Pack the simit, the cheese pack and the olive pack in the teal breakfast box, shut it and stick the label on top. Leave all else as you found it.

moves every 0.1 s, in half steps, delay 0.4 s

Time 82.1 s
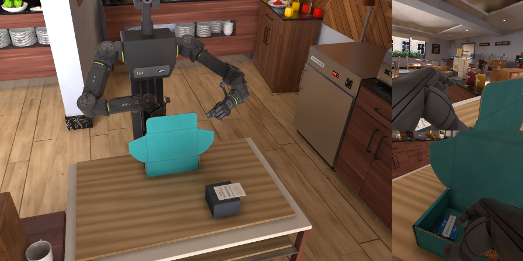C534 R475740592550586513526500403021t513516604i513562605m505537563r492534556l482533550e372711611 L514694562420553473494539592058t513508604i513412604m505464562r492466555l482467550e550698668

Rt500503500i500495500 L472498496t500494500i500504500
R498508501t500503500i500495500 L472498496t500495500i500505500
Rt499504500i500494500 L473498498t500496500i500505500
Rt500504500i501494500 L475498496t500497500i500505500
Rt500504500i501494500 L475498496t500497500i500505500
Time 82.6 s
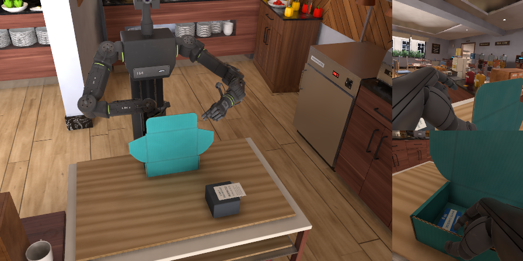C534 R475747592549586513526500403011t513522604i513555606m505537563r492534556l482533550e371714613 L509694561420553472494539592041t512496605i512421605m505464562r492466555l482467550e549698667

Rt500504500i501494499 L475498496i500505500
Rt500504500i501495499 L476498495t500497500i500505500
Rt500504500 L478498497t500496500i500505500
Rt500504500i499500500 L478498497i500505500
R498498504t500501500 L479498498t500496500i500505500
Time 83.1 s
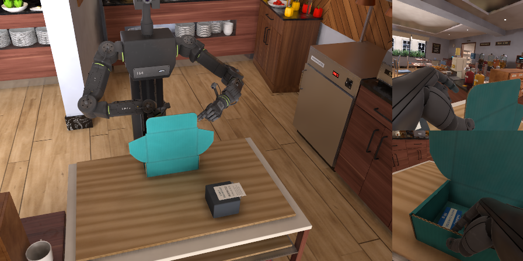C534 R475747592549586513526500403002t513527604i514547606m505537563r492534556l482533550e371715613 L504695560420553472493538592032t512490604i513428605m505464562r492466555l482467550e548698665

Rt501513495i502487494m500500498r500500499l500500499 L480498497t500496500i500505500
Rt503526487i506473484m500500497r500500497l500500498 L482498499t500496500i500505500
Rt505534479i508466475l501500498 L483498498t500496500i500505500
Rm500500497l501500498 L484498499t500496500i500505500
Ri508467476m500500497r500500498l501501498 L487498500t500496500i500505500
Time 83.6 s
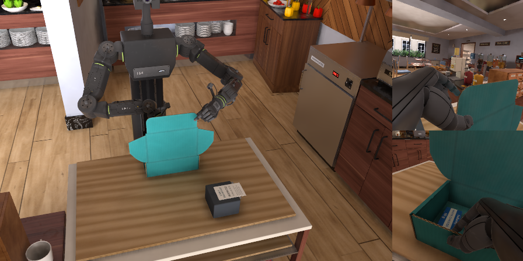C534 R475747592549586513526500403000t513531605i514545605m505537563r492534556l482533550e371715613 L500694559420553472493538592023t513486604i513436605m505464562r492466555l482467550e547698664

Rr500500498 L488498501t500496500i500505500
R498498501m500500497r500500498l500500498 Lt500496500i500505500
Lt500496500i500506500
Rt505531481i508466475m500500497r500500498l500500498 Lt500496500i501506500
L495498504497502500500t500496500i501506500
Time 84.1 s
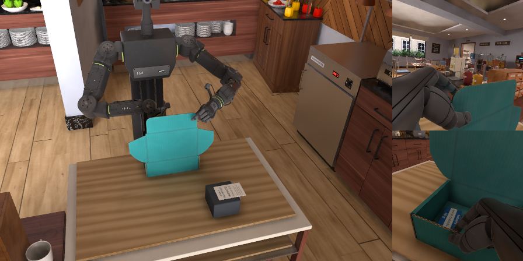C534 R475747593549586513525500403000t513534603i514543605m505537558r492534552l483533547e371715613 L497694558420553472493538592014t513480605i513443605m505464562r492466555l482467550e546698663

L494500509489506496500t500495500i501506500
Rm500501498r500501498l500501499 L494502515477512492500t500495500i501506500
L491504522466518488500t500495500i501506499
L491506522457522482500t500495500
L491510524449526478500t500498499
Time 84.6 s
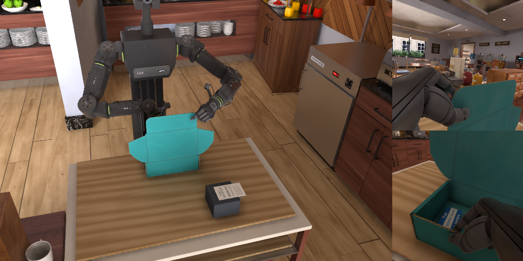C534 R475747592549586513525500403000t513534603i514543605m505537554r492534550l482533544e371715613 L497694558420553472494539592004t513474605i514452606m505464562r492466555l482467550e546698662

Rr499501499l500501499 L491516524441528474500t501485494i503517493m500500499r500500499l501500499
L490520527432522473500t502473486i506531482m500500497r500500497l501500498
L490526527426512475500t502466480i509538473e455566514
L490532527419506476500t500469481i509537473m500500497l501500498
L489536526415502477500t497472483m500500497r500500498l500500498
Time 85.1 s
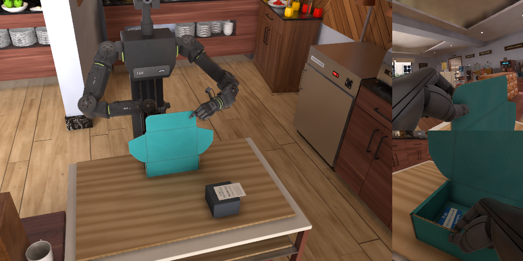C534 R475747592549586513525500403000t513534603i514543605m505538553r492534548l482534543e371715613 L496696562421554469511561578000t514469605i514454606m505464562r492466555l482467550e542705664

L488540521412500476500t493475484r500500498
L489546516412498476500t490477486i508534475m500500497r499500498l500500498
L490554510424498479500t494477485r499500498
L491560502441498484500
L492562493463500490500t493482487m500500498r500499498l500499498
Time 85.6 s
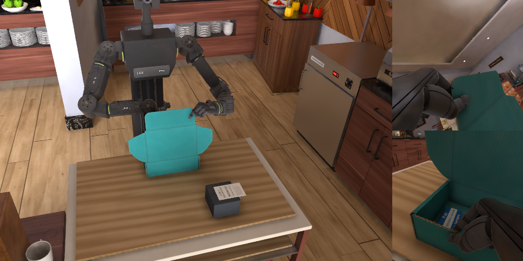C534 R475747593549586513525500403000t513534603i514543605m505538553r491535547l482535543e371715613 L495699567427545448529589536000t524459600i514458605m505464558r492466552l483467547e533718666

L493562488
L495560484t492488492i510543472m500499498r500499498
L497556480500500497500
L495548476t493492495i511551470r500499499l500499499
L493540478t494490493i512554470
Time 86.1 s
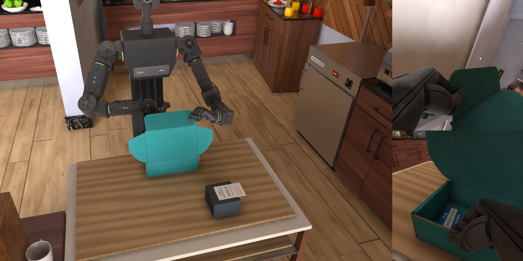C534 R475747593549586513525500403000t513534603i514543605m505538553r491535547l482535543e371715613 L495706568432525431539592495000t526448594i513448607m505463554r491465549l482467544e521727666

L492530483t495488491
Lt497485489
Lt499484487
Lt500483487
L490512497t501483487
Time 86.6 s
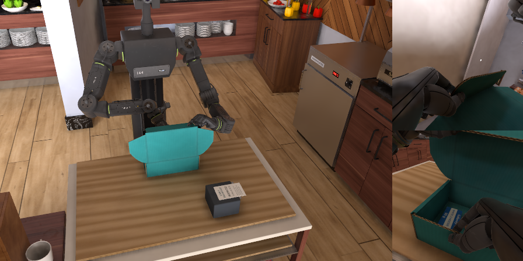C534 R475747593549586513525500403000t513534603i514543605m505538553r491535547l482535543e371715613 L496713565432523430539592492000t520452598i511437608m505463553r492464547l482465543e518727663

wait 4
R499500498 Lt502483486
hold
Li513556471
Rt504531481i508466474r500501500
hold
Lt503482486
hold
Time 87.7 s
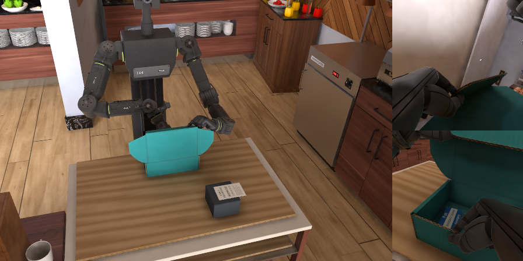C534 R475747593549586513525500403000t513534603i514543605m505538553r491535547l482535543e371715613 L495714565432523431539592492000t518453598i511437608m505463553r492464547l482465543e518727662

R499498498t502517493i504480490 L490506500508500497500t501490494i505532492
Rt501500500i500499500 L488496507512500499500t499500500i500501500e515504516
R499486498t500499500i500501500 L498484517523500500500t500501500i500499500e529504528
R497470500t500499500i500502500 L518472524535502506500t500501500i500498500e546498535
R488448497499502498500t500500499i500502499e491474484 L544466529547500510500t500503500i500500499
R473430490499504496500t500499499i499503500e475466484 L568468531558498514500t500503500i500501499
R452428479500508490500t501493499i499510500m500499504r500498502l500499503e448464491 L578474527564494519500t498514504i501502498m500501503r500500501l500500502
R428442467499512486500t500486501i499516501r500499503e422470506 L574482515566488521500t496523506i501501497m500500505r500502505l500501503
